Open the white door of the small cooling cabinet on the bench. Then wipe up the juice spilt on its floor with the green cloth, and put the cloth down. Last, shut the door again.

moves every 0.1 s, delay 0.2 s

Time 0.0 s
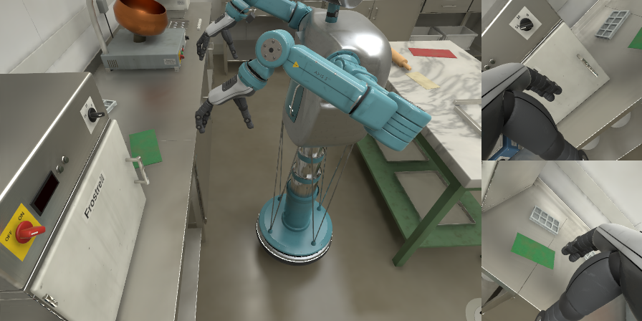C544 R477609490500600500400500495096t515488623i521606624m504606625e497576564 L490610392500600500600500505096t515512623i521394624m504394625e576589367

hold
R500501500 L500501500
R500504500e500503500 L500504500e500504500
R500508500e500506500 L500508500e499508500
R499511500e499509500 L500511500e498513500
R499513500e498512500 L499514500e497517499
R500517500e497516500 L499517500e496522499
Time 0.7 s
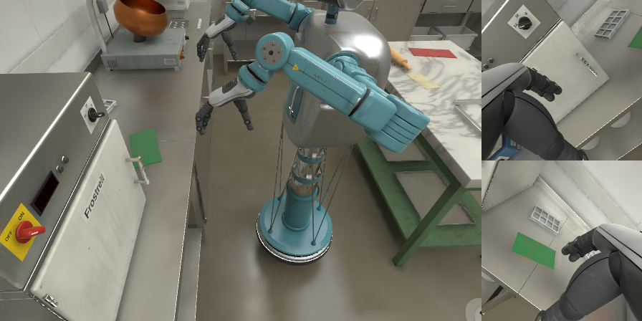C544 R477612490500600500400500495096t515488623i521606624m504606625e497579564 L490612392500600500600500505096t515512623i521394624m504394625e576592367

R500521500e497519501 L500521500e496527498
R499524500e496520501 L500524500e494534498
R499524500e496520500 L500524499e491537497
R500520500e497518500 L500520500e491532498
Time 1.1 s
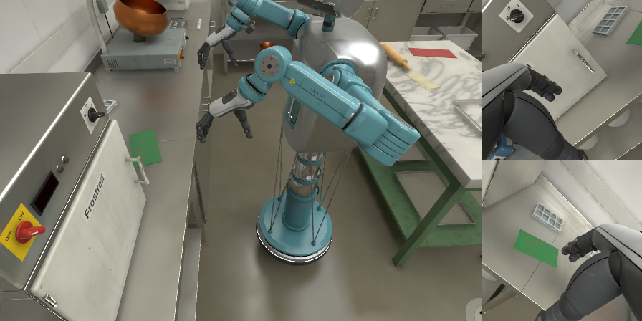C544 R477620490500600500400500495096t515488623i521606624m504606625e495586564 L489620392500600500600500505096t515512623i521394624m504394625e574604366

R500519500e497519500 L500519500e492528499
R500522500e495522500 L500523500500500499500e499521500
R500521500e495521499 L500521500e503514501
R500520500e496520499 L500520500e505511501
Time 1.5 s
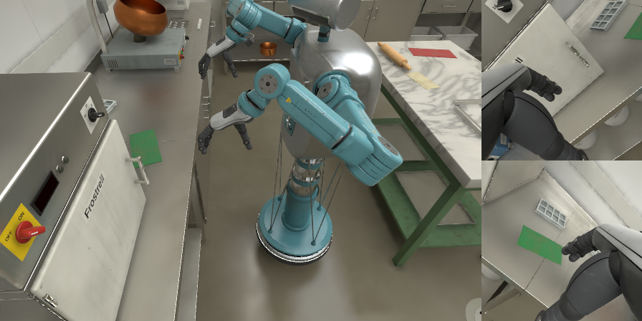C544 R477630490500600500400500495096t515488623i521606624m504606625e493595564 L489630392500600500600500505096t515512623i521394624m504394625e571616366

R500521500500500499500e495521499 L500521500e504513501
R500520500e495520499 L500520500e505513501
R499519500e495518499 L500519500e504512502
R500519500e495518499 L500520500e504512502
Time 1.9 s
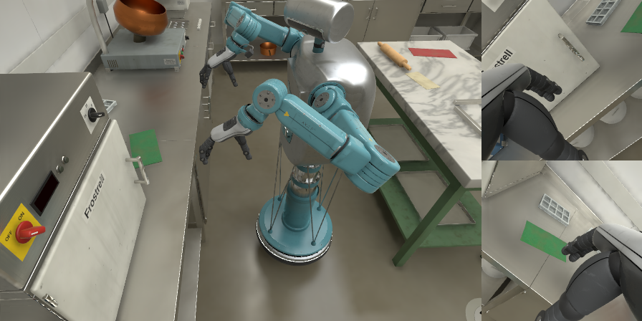C544 R477639490500600500400500495096t515488623i521606624m504606625e491604563 L489639392500600500600500505096t515512623i521394624m504394625e574622366

R500519500e495519499 L500519500e503513502
R500520500e495519499 L500519500e503514502
R500522500e494521499 L499521500e503514502
R500519500e494520499 L500520500e503514502
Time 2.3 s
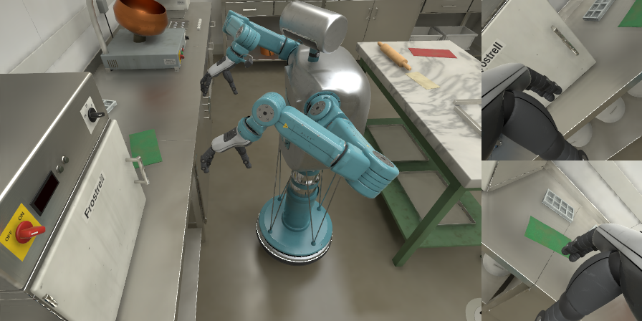C544 R477647490500600500400500495096t515488623i521606624m504606625e489612563 L489647392501600500600499505096t515512623i521394624m504394625e575627367

R499518500e494519499 L500519500e503514502
R499519500e494518499 L500519500e503513503
R500520500e494519499 L500520500e502514503
R500520500e494520498 L500520500e502516503
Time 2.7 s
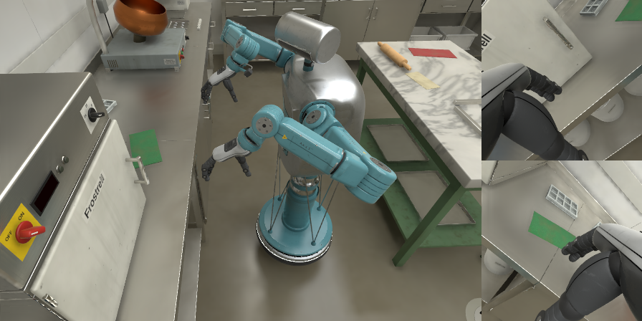C544 R476655490500600500400500495096t515488623i521606624m504606625e487620563 L489656392500600500600500505096t515512623i521394624m504394625e577633368

R500520500e493520498 L500520500e501517503
R500522500e493521498 L500521499e502516503
R500519500e493519498 L500519500e501515503
R500518500e493518498 L500518500e501515503
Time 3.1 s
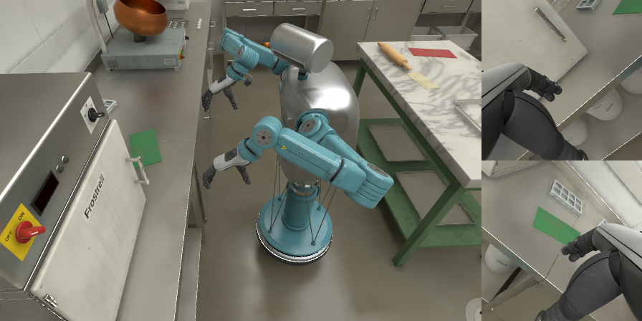C544 R476664490500600500400500495096t515488623i521606624m504606625e484629562 L489664392501600500600499505096t515512623i521394624m504394625e578640369

R500518500e493518498 L500518500e501515503
R500517500e493518497 L500518500e501515503
R500517500e494517497 L500517500e501514503
R500518500e494517498 L500517500e501514504
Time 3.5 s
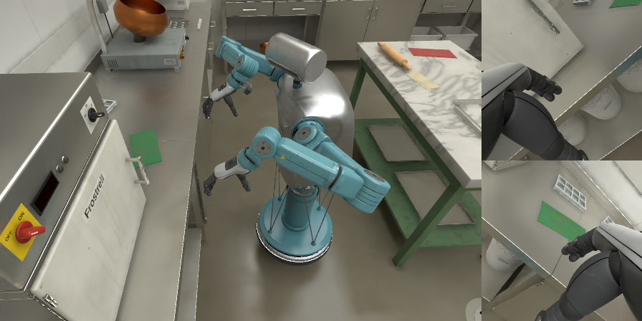C544 R476673490501600500400501495096t515488623i521606624m504606625e481637561 L489673392501600500600499505096t515512623i521394624m504394625e578647371

R500519500e493518497 L500519500e501516504
R500519500e493519497 L500519500e501517504
R500519500e493519497 L500519499e501517504
R499520500e492520497 L500519500e501517504
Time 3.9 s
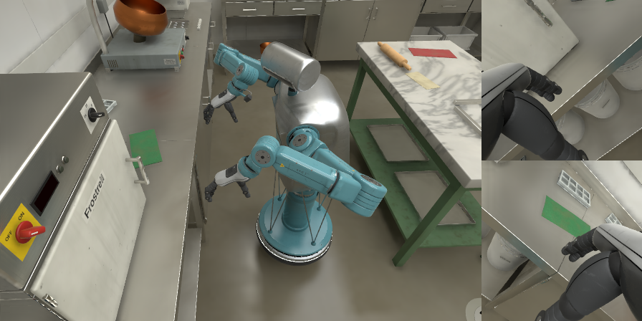C544 R476680490501600500400501495096t515488623i521606624m504606625e478645560 L489680392501600500600499505096t515512623i521394624m504394625e579653372

R496522500500500498500e491522498 L500518500e501517505
R492526499500500497500e489526499 L500520500e501518505
R491528499500500497500e488528499 L501520500e501519505
R492528500501500497500e488528499 L501519500e501519505
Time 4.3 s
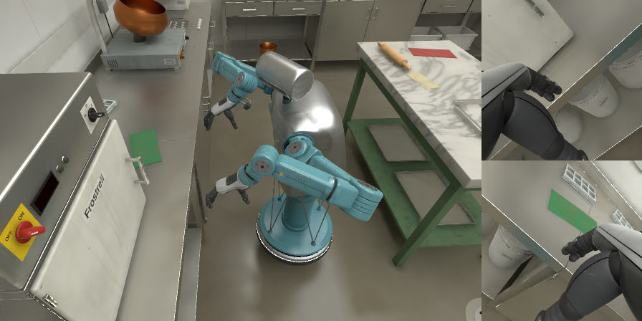C544 R475691490503600500400503495096t515488623i521606624m504606625e474654559 L489689392500600500600500505096t515512623i521394624m504394625e580661374

R491528500501500497500e488528500 L501519500e501519505
R491527500500500497500e488527500 L500519500e501519505
R493525500500500497500e489526500 L500517500e501519506
R494520500500500498500e490523499 L501513500e500519506
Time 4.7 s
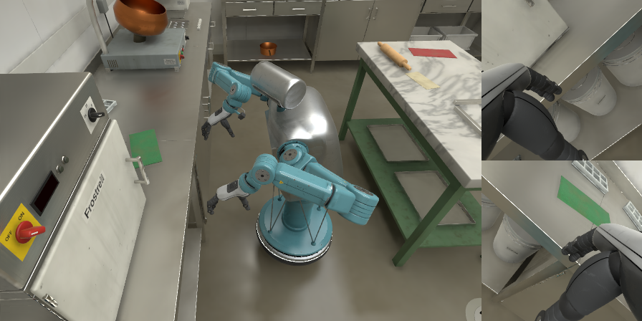C544 R472701490507600501400507495096t515488623i521606624m504606625e469666559 L489697392500600500600500505096t515512623i521394624m504394625e581669376

R495514499e493517499 L501509500e501514504
R498509499500500499500 L501505500e501508502
R500504500 L502502500
L501501500500500500500
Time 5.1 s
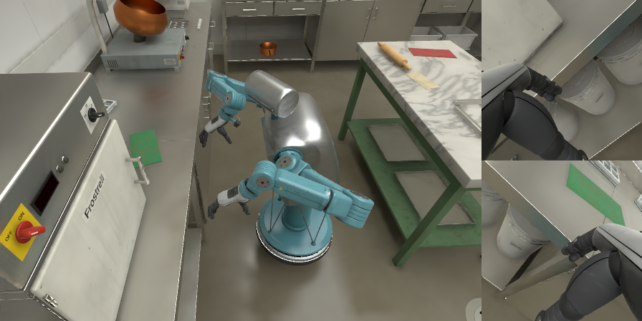C544 R469709490509600500401509495096t515488623i521606624m504606625e466674558 L489702392500600500600500505096t515512623i521394624m504394625e581675378

hold
hold
L492501498501500504500t500498501i500502501m500502500
L484501495502500509500t500493501i500507501m500508500
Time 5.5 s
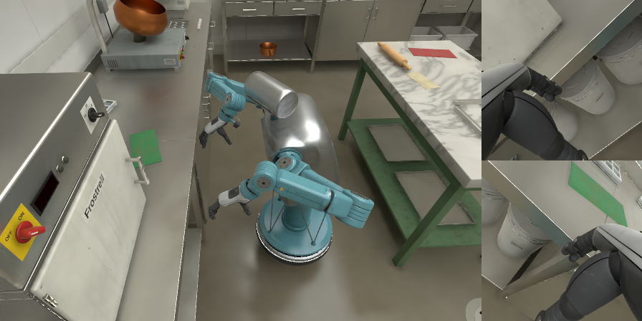C544 R469710490510600501401510495096t515488623i521606624m504606625e465674558 L490702392500600500600500505096t515512623i521394624m504394625e581676379

L477500492503500513500t500489501i500511501m500512500
L472499491504499515500t500488500i500513500m500512500
L468500490505499517500t500488500i500511500m500512500
L467500490504500518500t500488500i500511500m500512500
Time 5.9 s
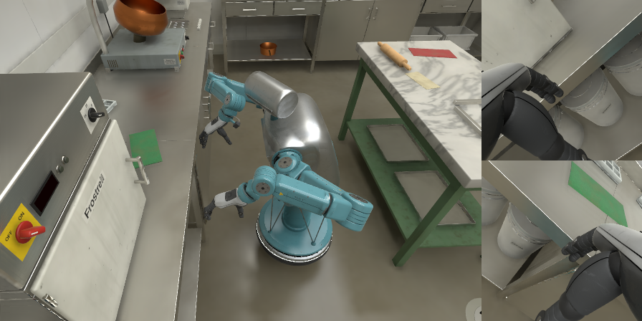C544 R469710490510600501401510495096t515488623i521606624m504606625e465674558 L482702389486599503599514506085t515503624i521404626m504403625e580679377

L467500489504499519500t500486500i500512500m500512500
L466500489505499519500t500487500i500512500m500512500
L466499490505498519500t500496500i500502500m500501500
L467498491506497518500t501485498i500508499m500505499
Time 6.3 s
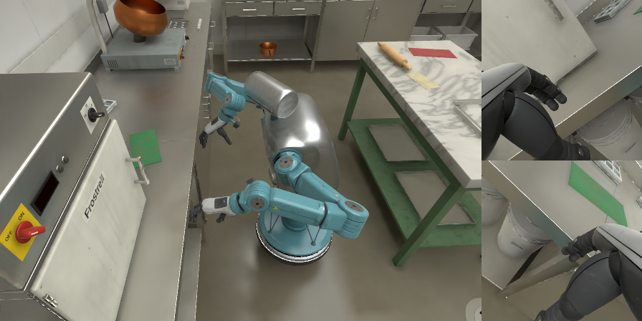C544 R469710490510600500401510495096t515488623i521606624m504606625e465674558 L467701385460591509592539509055t515488624i521419625m504418625e577684374

L468497493507495517500t500499500i500503500m500504500
L470496496508494516500t500495499i500506499m500504499
L472493499510493514500t501484497i500513498m500508499
L475490501512491512500t499502500i500499500m500501500
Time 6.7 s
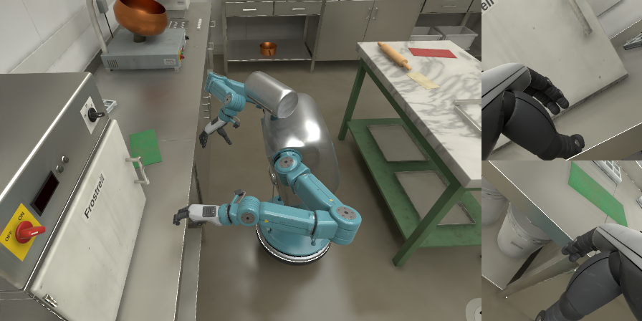C544 R469710490510600501401510495096t515488623i521606624m504606625e465674558 L452699381438577514578560518039t516479624i521426625m504424625e571687370

L478488504513490509500
L482486506513489507500t499511502m500497501
L486484508514488505500
L489484510514487503500
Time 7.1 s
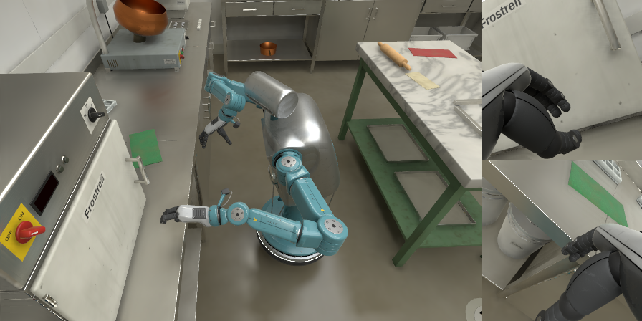C544 R469710490510600501401510495096t515488623i521606624m504606625e465674558 L441695383425563518565566538037t515478624i521426625m504426625e561696366

L492484512514488501500
L495484513515488499500
L498483513515488498500
L498484514515489497500
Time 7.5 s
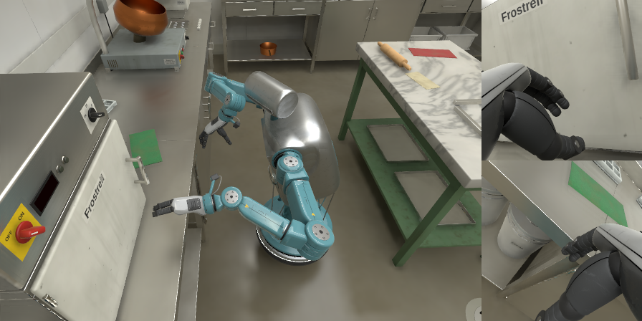C544 R469710490510600501401510495096t515488623i521606624m504606625e465674558 L436687387419557516553558562042t515482624i521425625m504425625e550697364

L498484514514489497500
L499484514514489497500
L499483514515489497500
L499483514515488496500e461486508
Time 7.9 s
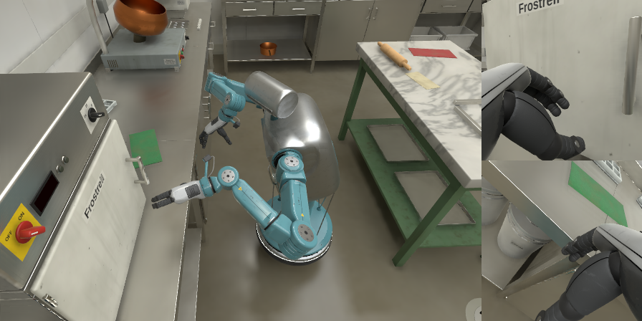C544 R469710490510600501401510495096t515488623i521606624m504606625e465674558 L435680393419556515543540581042t515482624i521425625m504425625e535695364

L498484514514488496500e462483511
L498484514514489497500
L496484514515489497500
L492484514514489497500
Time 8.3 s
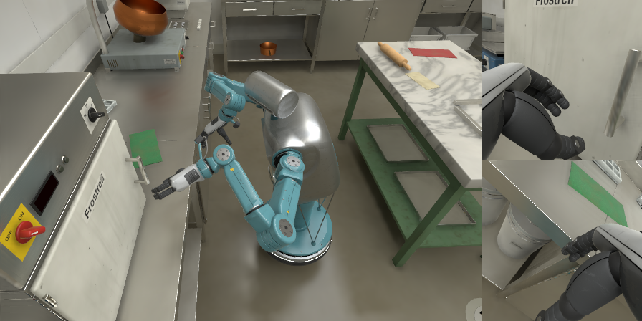C544 R469710490510600501401510495096t515488623i521606624m504606625e465674558 L435673399419557514529519594042t515482624i521425625m504425625e519689369

L480488514509492497500
L469494512505496498500
L467498508502498500500
L471500505
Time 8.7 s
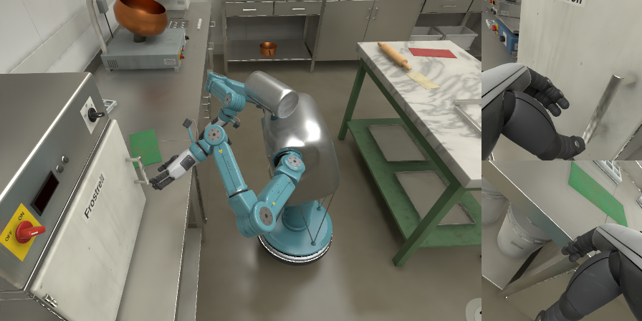C544 R469710490510600501401510495096t515488623i521606624m504606625e465674558 L429667405419558513517501599042t515482624i521425625m504425625e505683377

L478500504e490497508
L484500503
L491500501
L497500500
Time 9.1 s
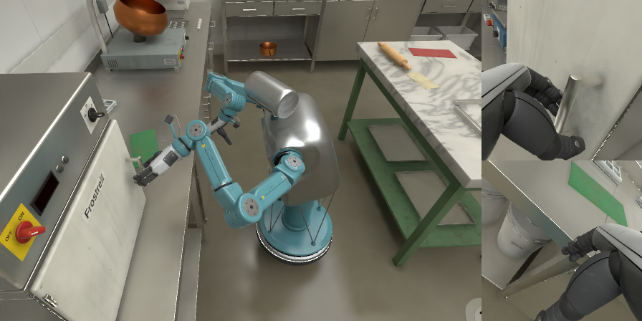C544 R469710490510600501401510495096t515488623i521606624m504606625e465674558 L417667407419557513516500599042t515482624i521425625m504425625e499682381

hold
hold
L501498501t500494500i501504501m500505500
L504496500
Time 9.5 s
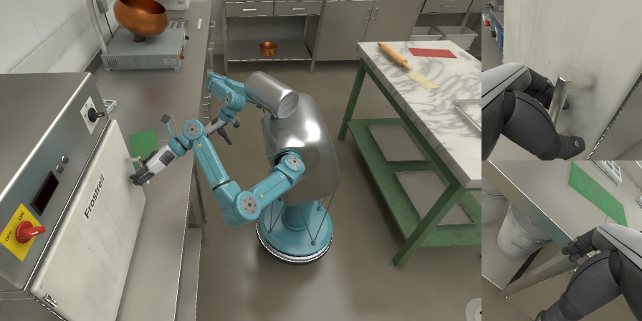C544 R469710490510600501401510495096t515488623i521606624m504606625e465674558 L416667407419557513515500599041t515482624i520426625m504425625e499682381

L504495500t500494500i500504500m500505500
L504496499t500495500i500506500m500505500
L502498500t500495500i500506500m500505500
Lt500496500i500506500m500505500
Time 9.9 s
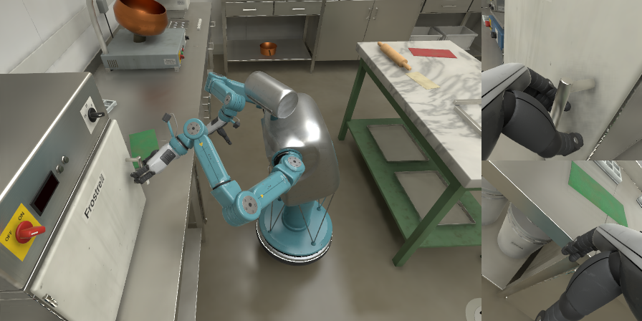C544 R469710490510600501401510495096t515488623i521606624m504606625e465674558 L417665407419557513516500599031t515476625i521430626m504430625e499681381

Lt500495500i500506500m500505500
Lt500496500i500506500m500505500
Lt500496500i500506500m500505500
Lt500495500i500507500m500505500
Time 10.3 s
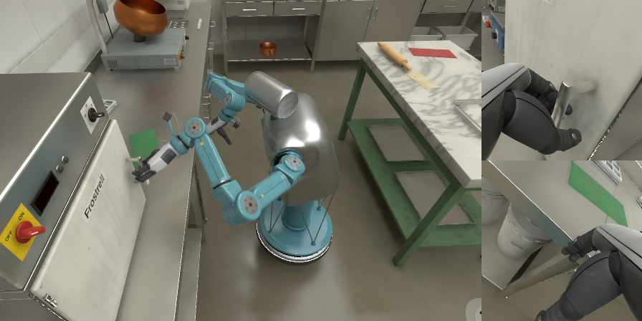C544 R469710490510600501401510495096t515488623i521606624m504606625e465674558 L418665407419557513516500599019t515470625i521437626m504436625e499681381

Lt500495500i500507500m500505500
Lt500495500i500507500m500505500
Lt500495500i500506499m500505500
Lt500495500i500503499m500505500
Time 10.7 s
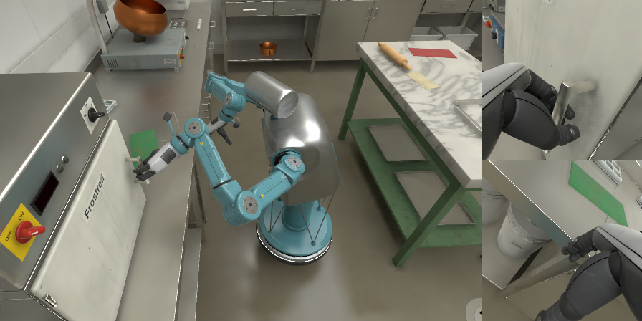C544 R469710490510600501401510495096t515488623i521606624m504606625e465674558 L418665407419557513516500599006t515465625i521445626m504442625e499681381

Lt500495500m500505500
L501500501t500497499i499504499m500501499
L509500500500503500500t501487495i499511496m500504497
L519500499500506500500t503476488i498520491m500507495
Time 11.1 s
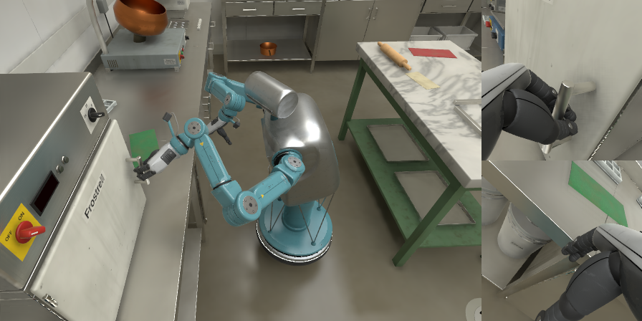C544 R469710490510600501401510495096t515488623i521606624m504606625e465674558 L418665407419557513516500599000t515460625i521447626m504447626e499681381

L529500498500509500500t504469483i497526487m501511494
L537500496500511500500
L544500492500513499500i497525487e541508475
L549500489500514499500t505473485e550509476
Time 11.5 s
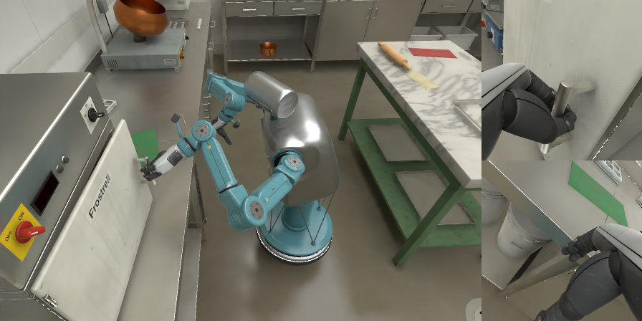C544 R469710490510600500401510495096t515488623i521606624m504606625e465674558 L427665406420557521526500597000t514454622i521449626m505450624e508684374

L551499486500515500500
L550500484500516500500
L549500481500515499500
L548500479500515499500t505476487i497523488m499507496
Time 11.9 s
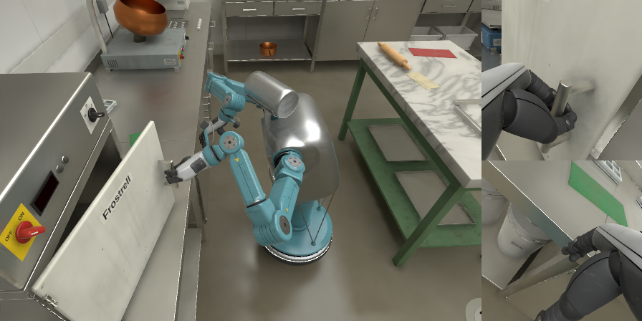C544 R469710490510600500401510495096t515488623i521606624m504606625e465674559 L448665402426557537545500589000t515454622i522449626m506450624e532690365

L546500476500512500500t503482491i497519491m499505497
L545500474500508500500e548517503
L544500471500500500500e538518505
L542500468500493500500t504482491
